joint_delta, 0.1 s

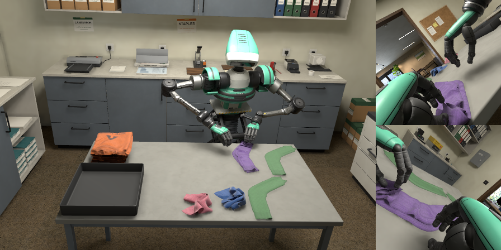R joints 90 85 -101 120 99 -15 -22, 491 -220 55, 28 25 -93, 68 63 38, 21, tips 15 29 124, 21 65 125, 4 65 125, -13 65 122, -28 68 110. L joints 59 41 -85 124 -13 -45 74, 452 -67 39, 45 -38 -81, -63 51 -59, 17, tips 15 -30 124, 21 -63 125, 4 -62 125, -13 -62 122, -27 -65 109. Torso joints 216. Base. Camera 2092 -903 1012, -87 23 -44, 25 97 3

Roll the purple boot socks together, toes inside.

R500500500500500500500501t500501500i500500500m500501501r500500500l500500500 L544489488501600469457490t500495498i500503499m500500500r500503500l500504500
